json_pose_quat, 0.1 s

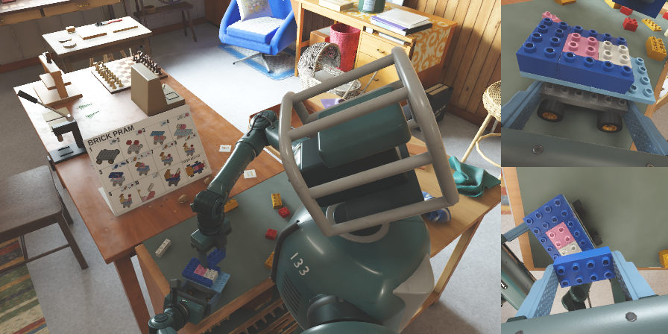R 333 -234 151, 1 0 -100, -61 -80 -1, 63. L 369 -192 39, -31 -85 -44, -94 34 1, 95. Base. Camera 169 450 1055, 6 -77 -64, -100 -7 -1
{"right": {"position": [0.333, -0.234, 0.151], "rotation": [0.003, -0.948, 0.320, -0.003], "gripper": 0.063}, "left": {"position": [0.369, -0.192, 0.039], "rotation": [0.437, 0.489, -0.692, 0.302], "gripper": 0.095}, "base": [0.000, 0.000, 0.000]}

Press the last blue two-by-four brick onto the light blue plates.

{"right": {"position": [0.312, -0.209, 0.131], "rotation": [0.002, -0.981, 0.195, -0.003], "gripper": 0.054}, "left": {"position": [0.369, -0.192, 0.035], "rotation": [0.434, 0.491, -0.694, 0.300], "gripper": 0.083}}
